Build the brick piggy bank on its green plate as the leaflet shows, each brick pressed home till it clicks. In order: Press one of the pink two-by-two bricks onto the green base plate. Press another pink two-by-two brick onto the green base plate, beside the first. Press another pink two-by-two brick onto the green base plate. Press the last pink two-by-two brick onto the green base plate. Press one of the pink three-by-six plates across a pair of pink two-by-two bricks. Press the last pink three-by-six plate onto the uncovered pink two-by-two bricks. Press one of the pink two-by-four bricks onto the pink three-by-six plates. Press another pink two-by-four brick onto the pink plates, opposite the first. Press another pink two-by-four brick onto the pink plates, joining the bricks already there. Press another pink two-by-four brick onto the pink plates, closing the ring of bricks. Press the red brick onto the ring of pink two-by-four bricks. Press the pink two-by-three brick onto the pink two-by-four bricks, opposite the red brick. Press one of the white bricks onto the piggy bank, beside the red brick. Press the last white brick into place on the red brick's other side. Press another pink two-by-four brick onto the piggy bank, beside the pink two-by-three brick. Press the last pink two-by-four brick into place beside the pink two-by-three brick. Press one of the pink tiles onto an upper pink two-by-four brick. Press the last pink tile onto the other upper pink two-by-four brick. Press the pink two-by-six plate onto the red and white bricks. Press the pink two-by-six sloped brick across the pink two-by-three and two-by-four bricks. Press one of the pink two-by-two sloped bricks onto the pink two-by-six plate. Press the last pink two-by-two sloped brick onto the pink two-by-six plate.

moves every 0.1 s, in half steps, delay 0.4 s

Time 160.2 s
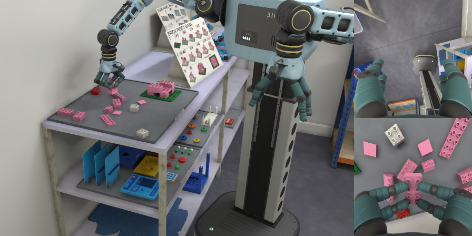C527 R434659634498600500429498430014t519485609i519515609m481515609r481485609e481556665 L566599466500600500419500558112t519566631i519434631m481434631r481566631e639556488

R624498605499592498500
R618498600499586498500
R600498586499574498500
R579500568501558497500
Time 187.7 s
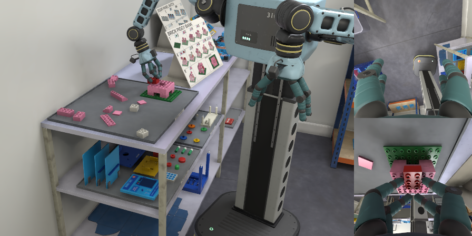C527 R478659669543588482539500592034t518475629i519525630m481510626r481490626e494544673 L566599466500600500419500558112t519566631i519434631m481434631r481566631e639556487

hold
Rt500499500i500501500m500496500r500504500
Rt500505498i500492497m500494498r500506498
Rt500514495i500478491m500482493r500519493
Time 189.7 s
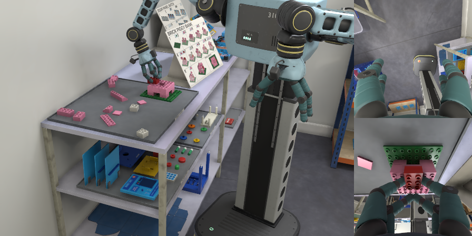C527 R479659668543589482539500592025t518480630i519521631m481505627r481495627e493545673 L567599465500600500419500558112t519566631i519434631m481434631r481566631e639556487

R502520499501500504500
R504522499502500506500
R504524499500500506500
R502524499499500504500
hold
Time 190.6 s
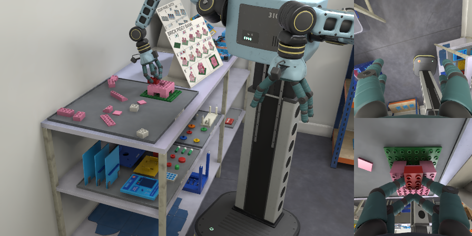C527 R479660668538591485539499592025t518480630i519521631m481505627r481495627e494543672 L567600465500600500419499558112t519566631i519434631m481434631r481566631e638556487

R503510501497498499500t500505499i500490498m500496498r500504498
R503500501500500500500t500498500i500501500m500501500r500499500
R503498501t500496500i500503500m500503500r500497500
R504496501t500495500i500505500m500505500r500495500
R504484501t500490500i500509500m500516502r500483502
R504466501i500507500m500518503r500482503
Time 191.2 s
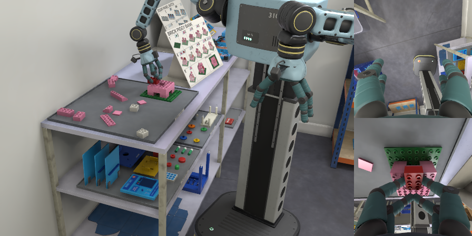C527 R479660668537592485539499592025t518481630i519522630m481506627r481495627e494543672 L567600465500600500419499558112t519566631i519434631m481434631r481566631e638556487

R503430501t500496500i500502500m500516503r500484503
R503406501t500500501m500510502r500490502
R504422501
R504456501m500503501r500497501
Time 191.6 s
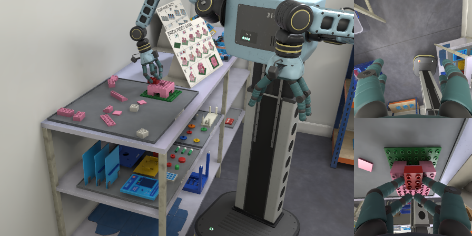C527 R479659668537592486539499592036t518475630i519527631m481512627r481489627e495541672 L566599466500600500419500558112t519566631i519434631m481434631r481566631e639556487

hold
hold
hold
hold
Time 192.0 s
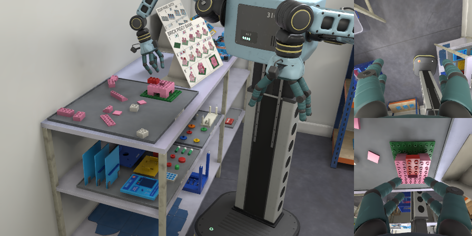C527 R479646668536592486539499592043t518470631i519530631m481527630r481473630e502532671 L566599466500600500419500558112t519566631i519434631m481434631r481566631e639556487

hold
R504500501
hold
hold
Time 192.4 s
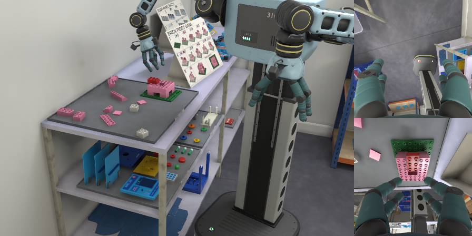C527 R479645668537592486539499592043t518471631i519529631m481528631r481471631e503531671 L566599466500600500419500558112t519566631i519434631m481434631r481566631e639556487

hold
R503496501 L503496501
R503484501e498484501 L503484501e500484500
R503466501e498466501 L503466501e500464500
R503446501e500450500 L503448501e500448500
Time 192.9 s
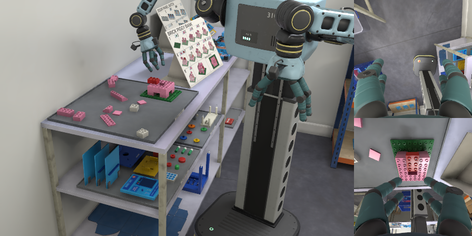C527 R479645668537592485539499592043t518471631i519529631m481529631r481471631e502532671 L566599466500600500419500558112t519566631i519434631m481434631r481566631e639556487

R503436501e506442498 L504436501e498444501
R502438499e506444498 L504438501e498448501
R502446499e502450499 L504446501e498450501
R502452499e498452501 L503452501e498452501
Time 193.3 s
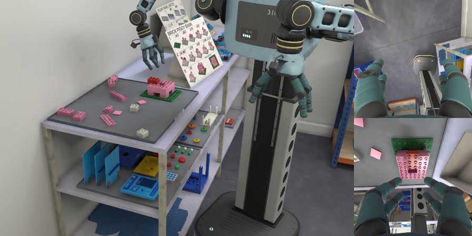C527 R479641668537592485539499592043t518471631i519529631m481529631r481471631e503529671 L566596466500600500419500558112t519566631i519434631m481434631r481566631e638554487

R503452501e498452501 L503452501e498450501
R503456501e496454501 L503456501e500452500
R503470501e492466503 L503470501e502462499
hold
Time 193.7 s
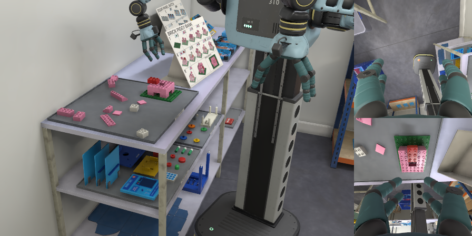C527 R479631668537592486539499592042t518471631i519529631m481529631r481471631e503520671 L566585466500600500419500558112t519566631i519434631m481434631r481566631e638544488

hold
hold
hold
hold
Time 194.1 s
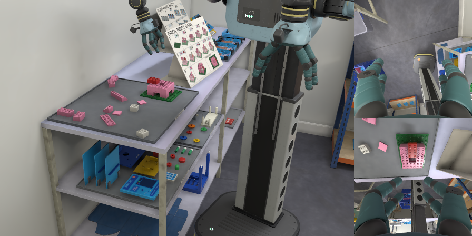C527 R479624668537592485539499592042t518471631i519529631m481529631r481471631e502511671 L566579466500600500419500558112t519566631i519434631m481434631r481566631e639535487

R496490495500490500500t501498500i500502500m500503500r500497500
R487482488500476500500t501492500i500508500m500508500r500492500
R468480471499454498500m500508500
R451484456499432498500
R433492441499410496500
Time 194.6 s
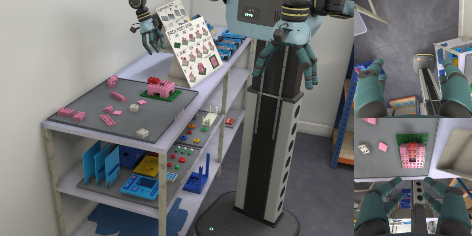C527 R479624668537592486539499592043t518471631i519529631m481529631r481471631e502511671 L566579466500600500419500558112t519566631i519434631m481434631r481566631e639535487

R421496432499394496500i500501500 L502500499
R413498427499386496500
R410498426499384498500
R408498424502384499500
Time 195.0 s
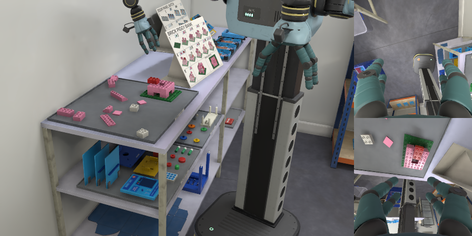C527 R473621663541591497511499599057t519463631i519536631m481536631r481464631e499511669 L566579466500600500419500558112t519566631i519434631m481434631r481566631e638535487

R407498423502384499500
R406500419502384499500
R405500417502384499500
R405500417503382501500
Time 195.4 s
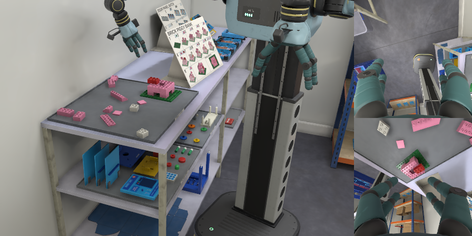C527 R458621651536590523446500584058t519463631i519537631m481537631r481464631e489518665 L566579466500600500419500558112t519566631i519434631m481434631r481566631e639535487

R404498415503382501500
R404498415503382503500
R405504412503382503500
R407522410504382505500
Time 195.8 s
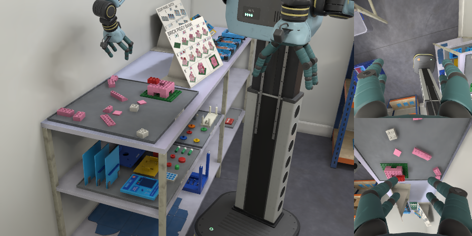C527 R440621638514589543405500530058t519463631i519537631m481537631r481464631e480530661 L566579466500600500419500558112t519566631i519434631m481434631r481566631e639535487

R407548410504382505500
R409582409502384506500
R416608411502388506500
R430626421500404506500
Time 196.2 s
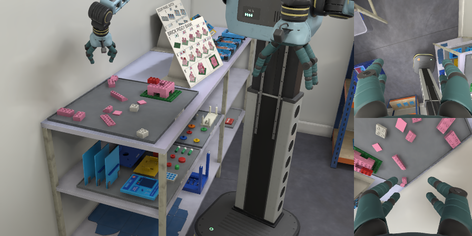C527 R423622623483589543407501462058t519463631i519537631m481537631r481463631e475545658 L566579466500600500419500558112t519566631i519434631m481434631r481566631e639535487

R446632436500422506500
R468630458500450506500
R486624477500470506500
R499598490
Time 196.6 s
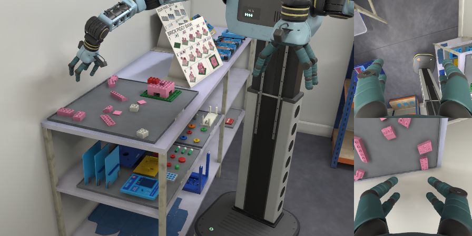C527 R406636607459588524450501413058t519463631i519537631m481537631r481463631e474565654 L566579466500600500419500558112t519566631i519434631m481434631r481566631e639535487

R503570497499494503500
R504536499
hold
hold
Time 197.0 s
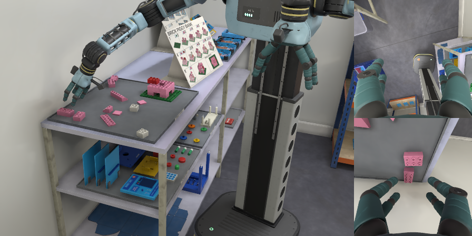C527 R400658600452587512477501403058t519463631i519537631m481537631r481463631e476580645 L566579466500600500419500558112t519566631i519434631m481434631r481566631e639535488

hold
hold
hold
hold
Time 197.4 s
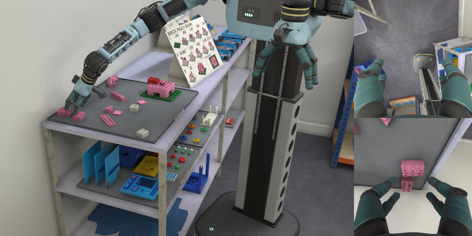C527 R400665600452587511478500402058t519463631i519537631m481537631r481463631e478585642 L566579466500600500419500558112t519566631i519434631m481434631r481566631e639535488

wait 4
R501512502
R501528502498500501500
R501536502
R503534501
R503520501
hold
hold
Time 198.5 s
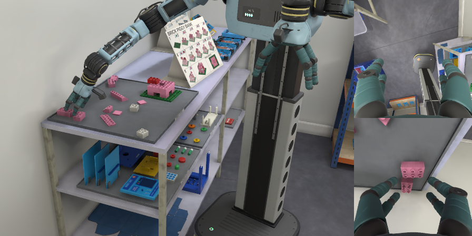C527 R400667600451587511478500402058t519463631i519537631m481537631r481463631e478586640 L566579466500600500419500558112t519566631i519434631m481434631r481566631e639535488

hold
R504500501501502502500t500512500i500488500m500488500r500512500
hold
R504500501t500512500i500488500m500488500r500512500
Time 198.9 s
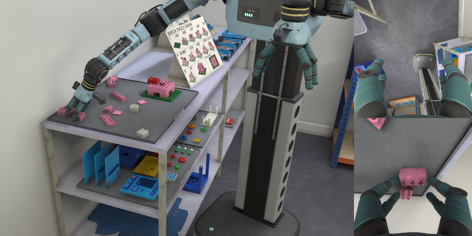C527 R400672600451587510478499402058t519463631i519537631m481537631r481463631e479588638 L566579466500600500419500558112t519566631i519434631m481434631r481566631e639535488

Rt500501500i500499500m500498500r500501500
Rt500509498i500485497m500489497r500511497
Rt500518494i500471490m500477491r500523491
Rt500524491i500462485m500469486r500532486
Rm500477489r500524489
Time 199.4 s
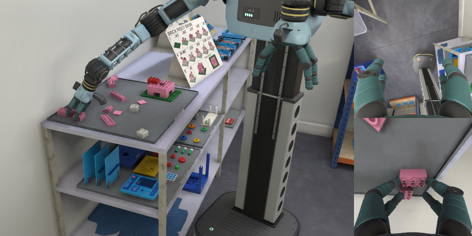C527 R400672600451586511477499403044t519471632i519531631m481527631r481473631e479588638 L566579466500600500419500558112t519566631i519434631m481434631r481566631e639535488

Rt499526491i500460483m500485493r500515493
R503496503m500488494r500512494
R514478510500506500500
R529456522500516500500
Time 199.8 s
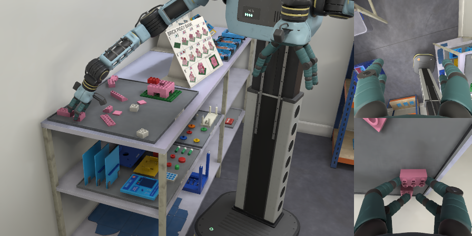C527 R400672600451586511477500403041t519472631i519530631m481508625r481492625e479588638 L566579466500600500419500558112t519566631i519434631m481434631r481566631e639535487

R560430543500532500500
R586416563500546500500
R614418583500560500500e491400588
R633432593502572499500e486382569
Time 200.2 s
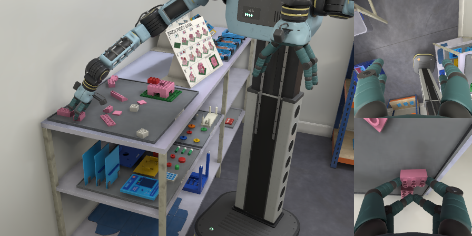C527 R400671601451586511477500403041t518473630i519530631m481506624r481495625e479588639 L566579466500600500419500558112t519566631i519434631m481434631r481566631e639535488

R643456600501578497500e484380544
R649478602501580497500
R649492602501580496500
R649498604501582496500
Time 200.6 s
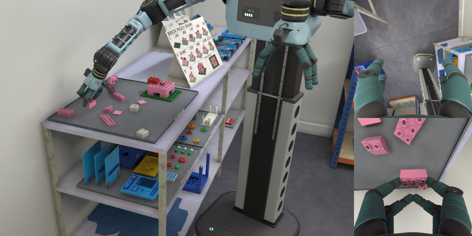C527 R416657612455586524451498413041t518473630i519530631m481506624r481495625e478571657 L566579466500600500419500558112t519566631i519434631m481434631r481566631e639535488

R649498604501582497500
R651498604501582497500
R650498602501582497500
R650498602501582497500
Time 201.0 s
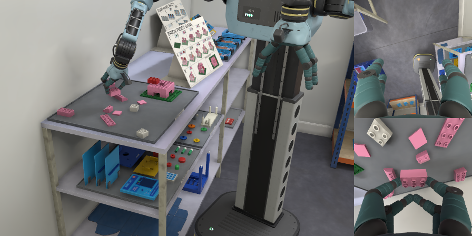C527 R437654627468586539421498439041t518473630i519530631m481506624r481495625e475555659 L566579466500600500419500558112t519566631i519434631m481434631r481566631e639535487

R647498599501580497500
R641498592501576497500i499460483
R621500578501566497500i499460483
R596502562499554498500i498460483
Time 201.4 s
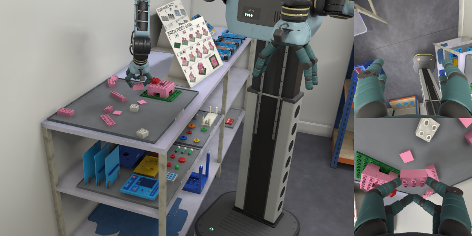C527 R466654646492587549401498487041t518473630i519530631m481506624r481495625e474537655 L566579466500600500419500558112t519566631i519434631m481434631r481566631e639535487

R563504539499534498500t501525492i498460483
R536506523499520498500i498460483 L503500501
R516508509i498460483
R506508504i498460483
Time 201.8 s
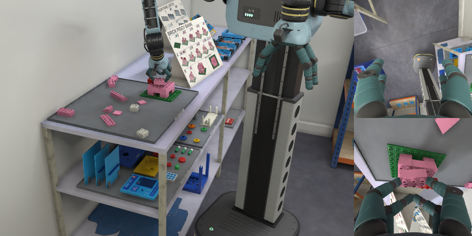C527 R489654661513587548404499529041t518473630i519530631m481506624r481495625e475532654 L566579466500600500419500558112t519566631i519434631m481434631r481566631e639535487

R503508501i498460483
Ri498460483
Ri498460483
Ri498460483
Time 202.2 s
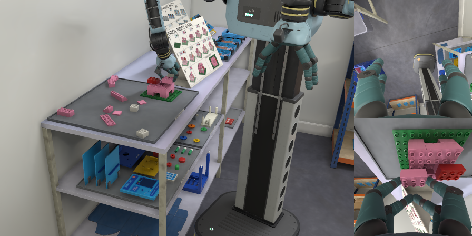C527 R495655665520587545408500540041t519473631i519530631m481506624r481495625e475533655 L566579466500600500419500558112t519566631i519434631m481434631r481566631e639535487

Ri498460483
Ri498460483
Ri498460483
Ri498460483
Ri498460483
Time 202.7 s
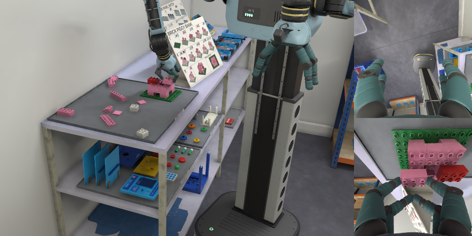C527 R495656665520587545408500540041t519473631i519530631m481506624r481495625e475534655 L566579466500600500419500558112t519566631i519434631m481434631r481566631e639535487

Ri498460483
Ri498460483
Ri498460483
Ri498460483
Ri498460483
Ri498460483
R503500501i498460483
Ri498460483
Ri498460482
Ri498460482
Ri498460482
Ri498460482
Ri498460482
Ri498460482
Ri498460482
Ri498460482
Ri498460482
Ri498460482
Ri498460482
Ri498460482
Ri498460482
Ri498460482
Ri498460482
R503500501503498501500i498460482
R504502501503496503500i498460482
R504504501503496503500i498460482
R504504501i498460482
R503504501i498460482
R503506501i498460482
R503506501i498460482
R503508501i498460482
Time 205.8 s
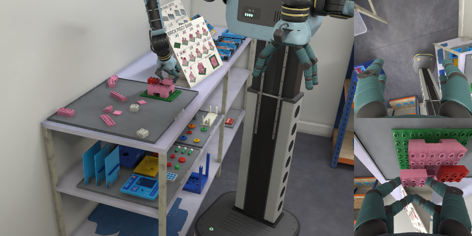C527 R495657665518586547408498539041t519473631i519530631m481506624r481495625e475535655 L566579466500600500419500558112t519566631i519434631m481434631r481566631e639535487

R503508501i498460482
R501512502499500498500i498460482
R501516502499500496500i498460482
R499522503498500494500i498460482
